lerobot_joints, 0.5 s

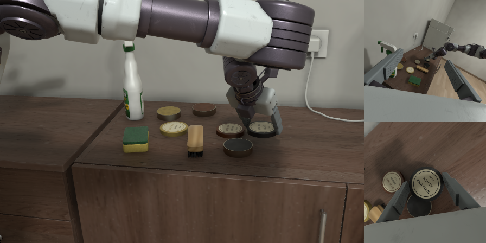R joints 51 71 -66 94 -49 -33 -58, 547 -511 58, 50 -23 -84, -42 -91 0, 79. L joints 42 44 -25 135 -46 -6 -90, 466 15 381, 37 -92 -11, -92 -38 10, 104. Torso joints 749. Camera -465 -540 514, 89 21 -40, 21 -98 -4
{"right_j1.pos": 50.8, "right_j2.pos": 70.9, "right_j3.pos": -65.9, "right_j4.pos": 93.6, "right_j5.pos": -48.5, "right_j6.pos": -33.4, "right_j7.pos": -58.4, "right_grip.pos": 76, "left_j1.pos": 42.0, "left_j2.pos": 44.2, "left_j3.pos": -25.3, "left_j4.pos": 134.9, "left_j5.pos": -46.0, "left_j6.pos": -6.4, "left_j7.pos": -90.0, "left_grip.pos": 100, "t1.pos": 749.4}

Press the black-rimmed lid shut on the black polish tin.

{"right_j1.pos": 49.9, "right_j2.pos": 70.7, "right_j3.pos": -65.0, "right_j4.pos": 97.8, "right_j5.pos": -53.6, "right_j6.pos": -30.2, "right_j7.pos": -50.8, "right_grip.pos": 63, "left_j1.pos": 42.0, "left_j2.pos": 44.2, "left_j3.pos": -25.3, "left_j4.pos": 134.9, "left_j5.pos": -46.0, "left_j6.pos": -6.4, "left_j7.pos": -90.0, "left_grip.pos": 100, "t1.pos": 749.4}
